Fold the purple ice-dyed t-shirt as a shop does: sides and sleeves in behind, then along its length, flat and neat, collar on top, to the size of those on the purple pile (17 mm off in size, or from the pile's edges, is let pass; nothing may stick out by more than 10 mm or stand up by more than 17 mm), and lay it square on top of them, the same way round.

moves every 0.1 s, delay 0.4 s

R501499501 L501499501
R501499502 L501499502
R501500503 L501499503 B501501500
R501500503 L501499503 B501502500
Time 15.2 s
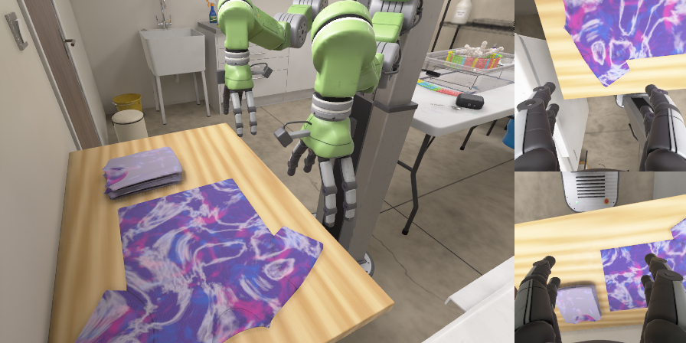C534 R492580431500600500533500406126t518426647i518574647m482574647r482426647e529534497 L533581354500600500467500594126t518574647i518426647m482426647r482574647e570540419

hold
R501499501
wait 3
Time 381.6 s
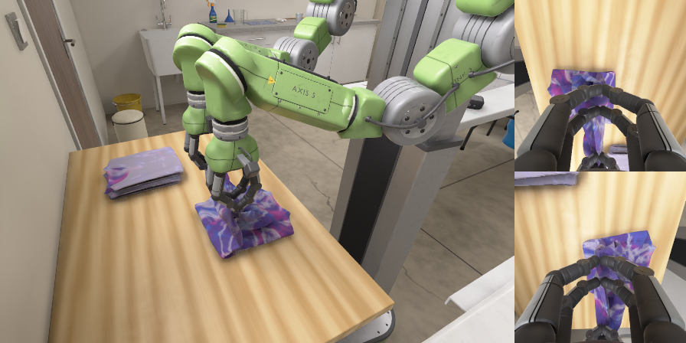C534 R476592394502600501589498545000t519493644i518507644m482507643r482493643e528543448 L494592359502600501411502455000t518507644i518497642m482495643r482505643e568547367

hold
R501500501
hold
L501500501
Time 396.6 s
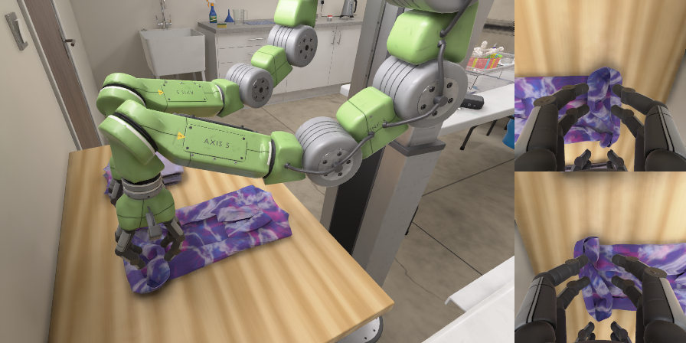C534 R438611376491599495589510545034t519475647i518525647m482525647r482475647e501557431 L456611342491599495411490455033t518524646i518475646m482476647r482524647e536562358

R509506502497500506500 L506506505497500506500t500499500i500500501r500499500
R508506502498500505500 L506507505498500506500i500500501
R506507502498500505500 L505507505498500505500i500499500
R505507501497500506500 L504507505497500505500
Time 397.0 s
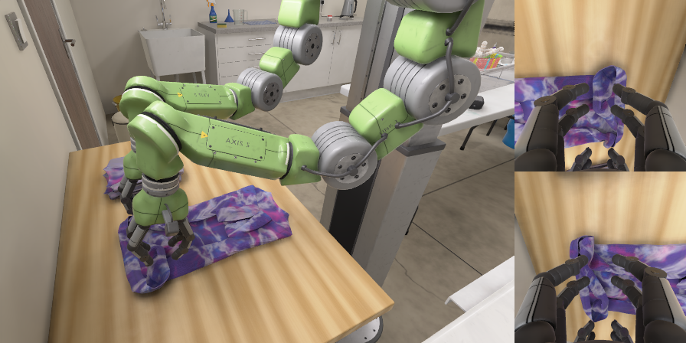C534 R441612377483598491588519545034t519475647i518525647m482524647r482475647e507561435 L459612344484598491412482456033t518525646i518476646m482475646r482525647e544565360

R505507501497500506500 L503507504497500505500i500500499
R504507500497500505500 L502507503498500505500
R502506500497500505500 L501506502498500505500
R501506500498500505500t500501500r500501500 L500506501497500505500
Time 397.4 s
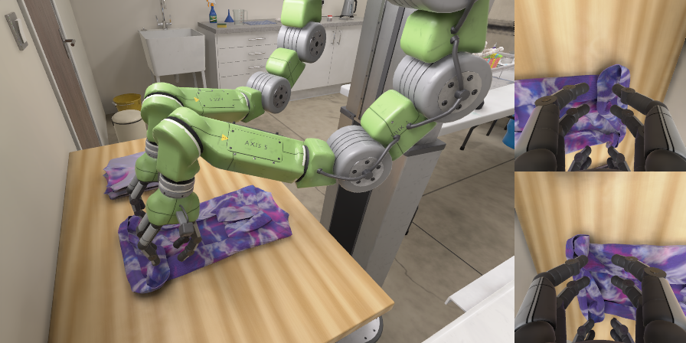C534 R444615377476596488586527544033t519475647i518524647m482524647r482475647e513564440 L461615346476596488414473456033t518524646i518476647m482476647r482524647e551568362

R501506500498500504500 L500506501498500505500
R500506499498500504500 L500506501498500504500
R499505499498500503500 L499505500498500504500
R498504499498500503500 L498504499
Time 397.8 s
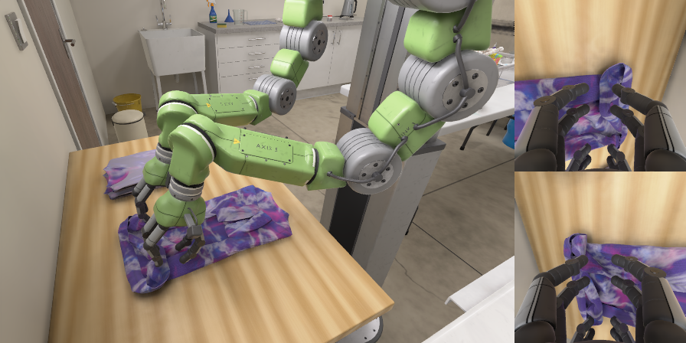C534 R445618377469594484583535542033t519475647i518524647m482524647r482475647e517567444 L461618347469594484416466457033t518524646i518476646m482476647r482524647e556570363

R496503498 L496503498499500502500
R494502497 L493501497
R491501496 L491501496
R489500495 L490501495
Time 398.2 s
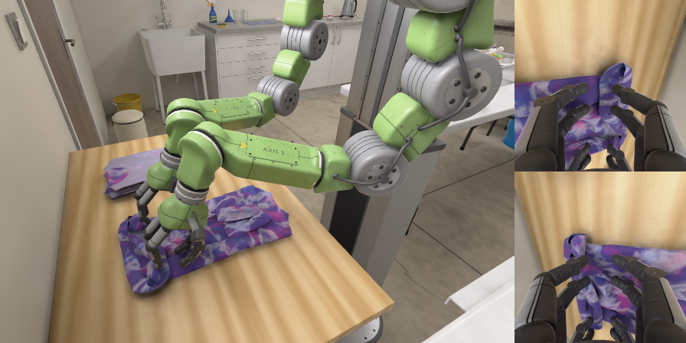C534 R445621377464591482581541541032t519476647i518524647m482524647r482476647e519569446 L460620347464591481419459459033t518524646i518476646m482476647r482524647e560571363

R488500494 L489500494
R488499494 L488499494
R488499495 L488499494
R488499495 L488499494
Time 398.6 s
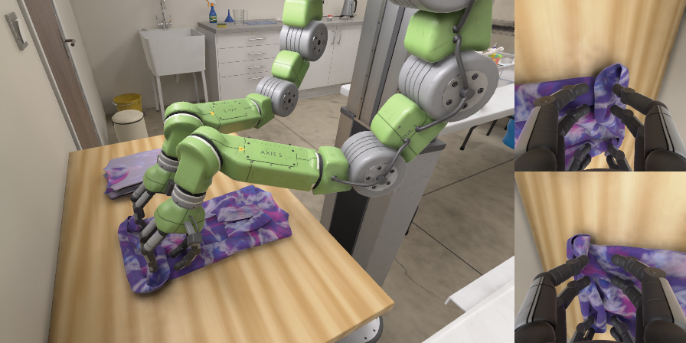C534 R442622375462591480581542541032t519476647i518524647m482524647r482476647e518569444 L457622346462591480419457459033t518524646i518476646m482476647r482524647e558571363

R488499494 L488499494
R488499493 L487498495
R488499494 L488499495
R488499495 L488499494
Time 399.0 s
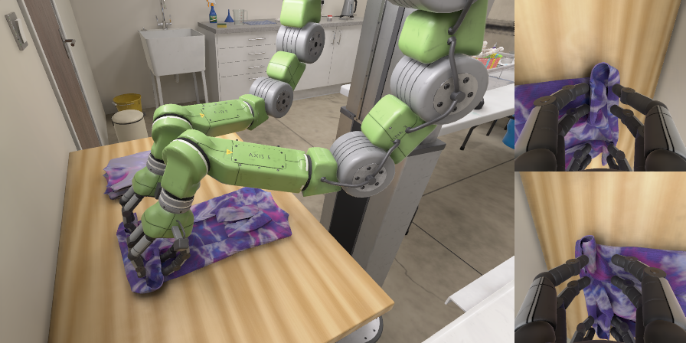C534 R437622373462591481581542541032t519476647i518524647m482524647r482476647e514568441 L452622343462591480419458459033t518524646i518476646m482476647r482524647e553571362

R488499495 L488499494
R488499494 L488500494
R488499494 L488500494
R488499494 L488499494
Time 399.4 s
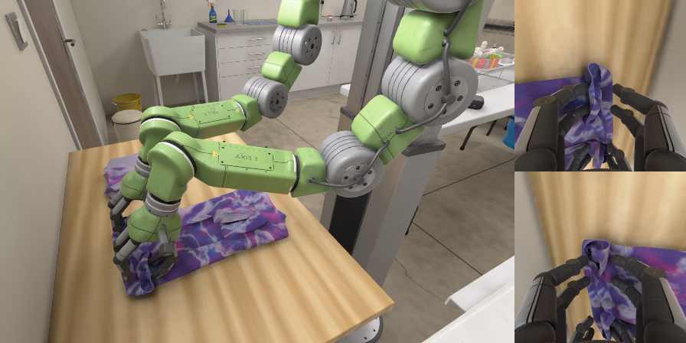C534 R431622370463591481581542541032t519476647i518524647m482524647r482476647e509567437 L447622340463591480419458459033t518524646i518476646m482476647r482524647e547570361

R488500494 L488499494
R488500494 L488499494
R488499494 L488500494
R488499495 L488500495
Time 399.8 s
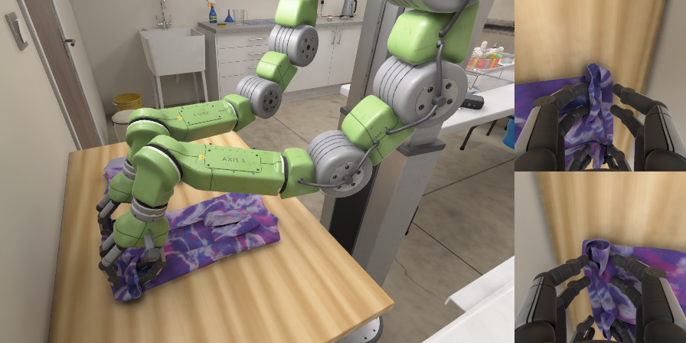C534 R426622367462591481581542541032t519476647i518524647m482524647r482476647e505565433 L442622338462591480419458459033t518524646i518476646m482476647r482524647e541569360

R488500495 L489499495
R489499495 L489498495
R490498495 L490498495
R491497496 L491498496
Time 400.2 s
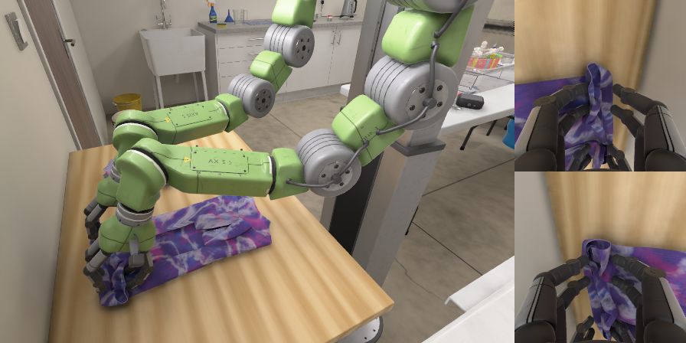C534 R421622364462591480581542541032t519476647i518524647m482525647r482476647e501563430 L436622335463591480419458459033t518524646i518476646m482476647r482524647e536568359

R493495497 L493495497
R495493498 L495493497
R497490498 L497489498
R500488500 L499487500
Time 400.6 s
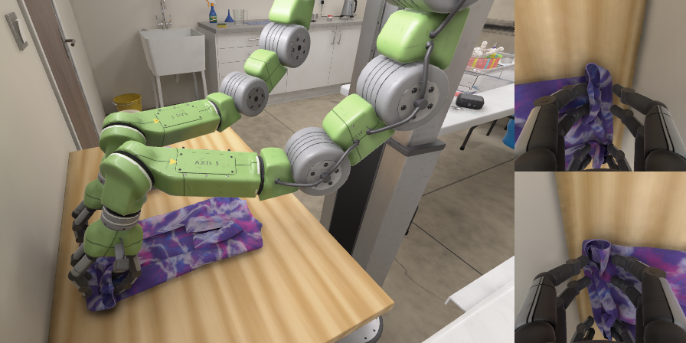C534 R416622362462591481581542541032t519476647i518524647m482525647r482476647e496561427 L431622332463591480419458459033t518524646i518476646m482476647r482524647e531567358

R503486501 L503486502
R506484503 L506485503
R508483504 L509484504
R511485506 L511485506
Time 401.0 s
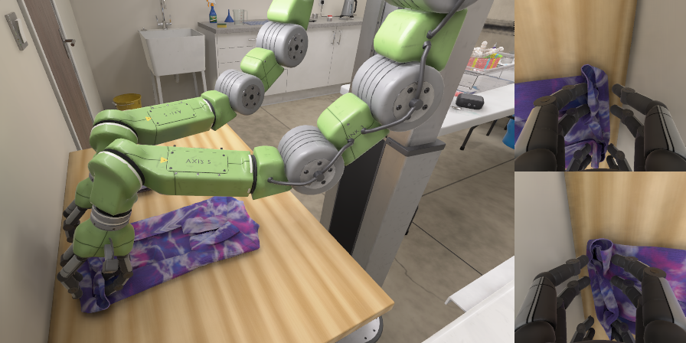C534 R413620361462591480581542541032t519476647i518524647m482524647r482476647e494559425 L429619331462591480419458459033t518524646i518476646m482476647r482524647e528565357

R513487507 L513487507
R514490507 L513489507
R509494505 L509493505
R504497502
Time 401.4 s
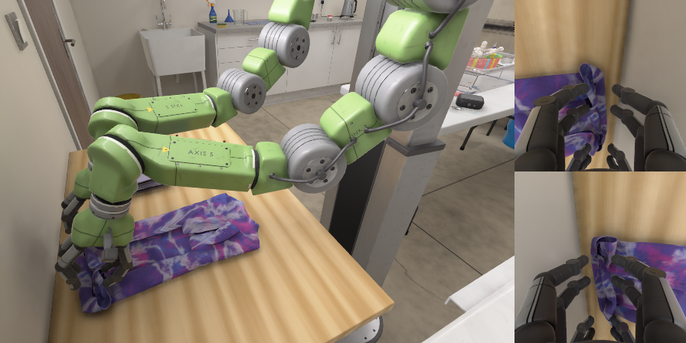C534 R415614361462590480581543541032t519476647i518524647m482524647r482476647e496559426 L430614332462590480419457459033t518524646i518476646m482476647r482524647e530565357

hold
hold
hold
hold
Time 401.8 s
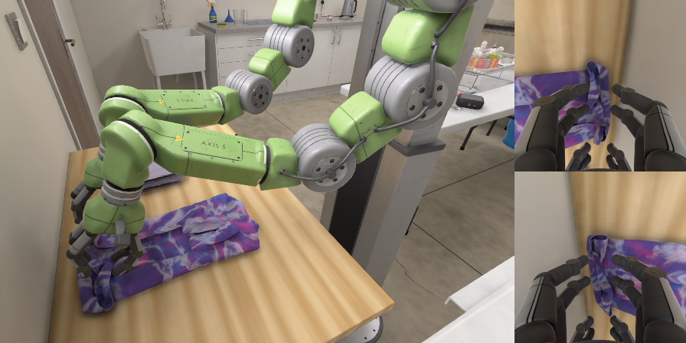C534 R420610364462590480581543541032t519476647i518524647m482524647r482476647e499560429 L435609334462590480419457459033t518524646i518476646m482476647r482524647e534565359

R503499504500502499500t500494500i500505500m500505500r500494500 L503499500501498500500t500506500i500494500m500494500r500506500
R506498506499503499500t500489500i500511500m500510500r500489500 L504499499502496500500t500512500i500489500m500488500r500512500
R507497507499505498500t500484500i500516500m500516500r500484500 L504499499503495500500t500516500i500484500m500483500r500517500
R507497507498505497500t500484500i500517500m500517500r500483500 L504498499503495500500t500518500i500482500m500481500r500518500
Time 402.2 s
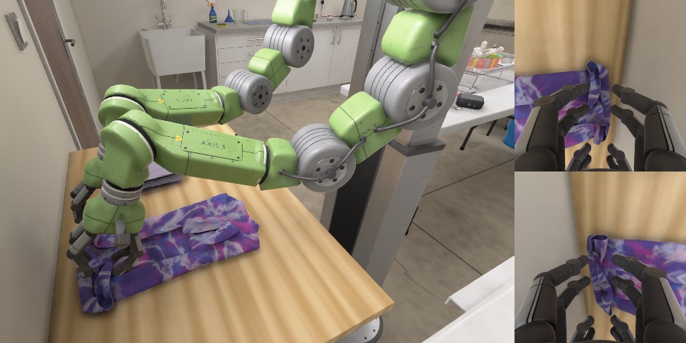C534 R419609364462591480581542541032t519476647i518524647m482524647r482476647e499560429 L435609334462591480419458459033t518524646i518476646m482476647r482524647e534565359

R508497507498506497500 L505498499503494499500t500518500i500481500m500481500r500519500
R510498508498507497500 L505498499503493499500t500518500i500481500m500481500r500519500
R511498507499507497500 L505498499504493499500t500516500i500481500m500481500r500519500
R511498508498508496500 L505498499504492500500t500518500i500481500m500481500r500519500
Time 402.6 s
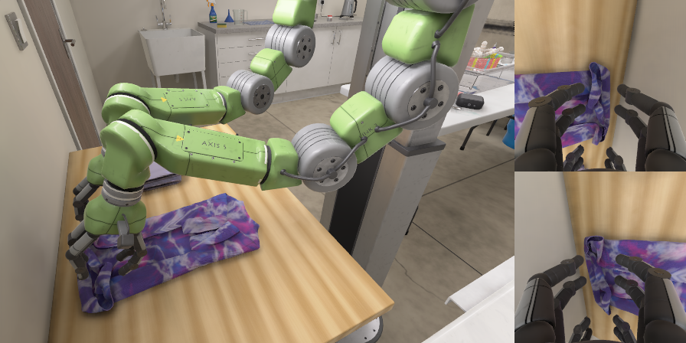C534 R421609366463591481583541537051t519466647i518533647m482533647r482467647e500561430 L436609334463591481421459454052t518535647i518467646m482466647r482534647e534565358

R512498508498508496500 L505498500504491500500t500518500i500482500m500482500r500518500
R513499509498509496500 L506498500504491499500t500511500m500488499r500512499
R513499508498509496500 L506498500505491499500t500505500
R514499509498510496500 L506499501505491499500t500501500
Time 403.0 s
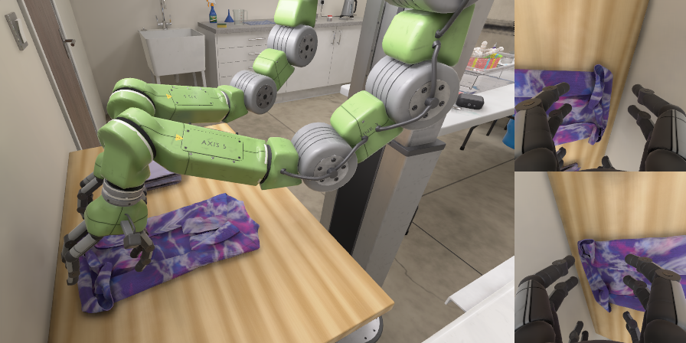C534 R425608369466592482588538528073t519456647i518544647m482545647r482456647e502561432 L438609333466592482425462445097t518557647i518444647m482444647r482556647e534565358

R515499509499510495500 L505499501504490499500
R516500509499511495500 L505498501504489499500
R516499509498511495500 L506497501505489499500
R516500509498511496500 L506498501505489498500
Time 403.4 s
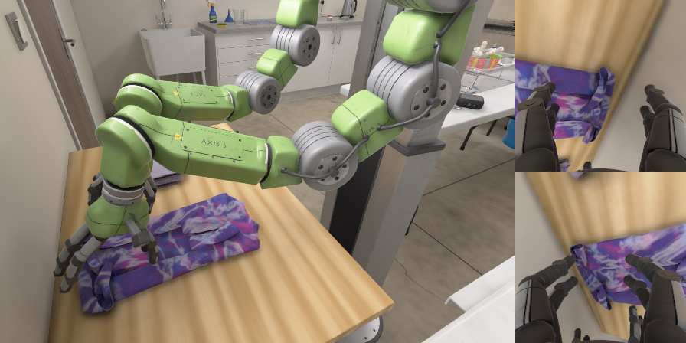C534 R430608372469593483593534516073t519455647i518545647m482545647r482455647e505562434 L440608333469594484433466434126t518573647i518426647m482426647r482574647e534564358

R517500509498511496500 L506498502505489498500
R518500508499512495500 L505497502504488498500
R518500508499512495500 L506498502504488499500
R517500508499512495500 L505497502505488499500
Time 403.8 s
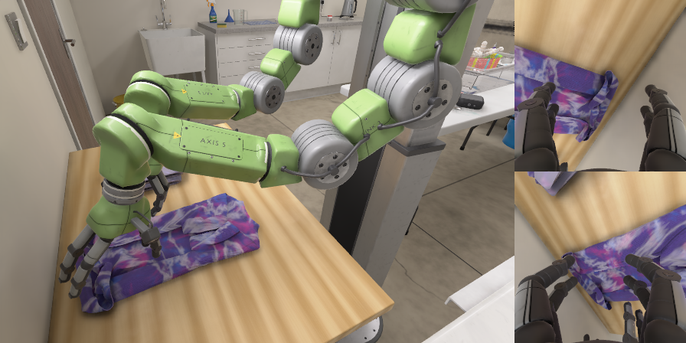C534 R436608375473595486596528500073t519455647i518545647m482545647r482455647e508563437 L442608333472595486444472422126t518574647i518426647m482426647r482574646e534563357

R518501508499512495500 L506498503505488498500
R518501508499512495500 L506498503504488498500
R518501508499512495500 L506498503504488498500
R519501508499513495500 L505498503504487498500
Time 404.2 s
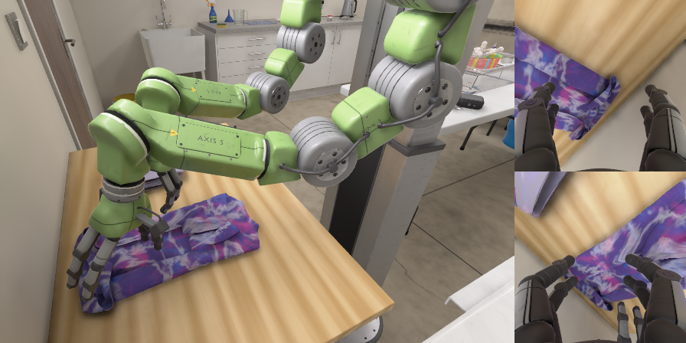C534 R443608379476596488596522483073t519455647i518545647m482545647r482455647e512564439 L444607334477596487457478412126t518574647i518426647m482426646r482574646e533561357

R519501508499513496500 L505497503504487498500e496498499
R519502507500512496500e508499507 L505498504504488498500e496500499
R519502507500512496500 L505498504503488497500
R518502506500512496500 L504498504503488497500
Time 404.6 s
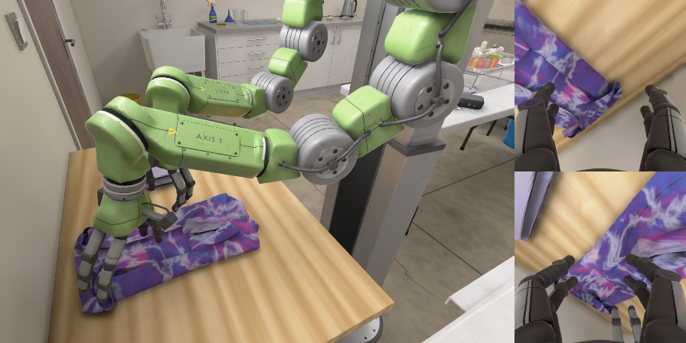C534 R450609382481598490593514466073t519455647i518545647m482545647r482455647e515565442 L446607335481598490473485405126t518574647i518426647m482426646r482574646e532560357

R518503507500512495500 L504498504503488498500
R518502506500512496500 L505498504503488498500
R518502505500511496500 L505498505503489498500
R518503505500511496500 L504498505503489498500
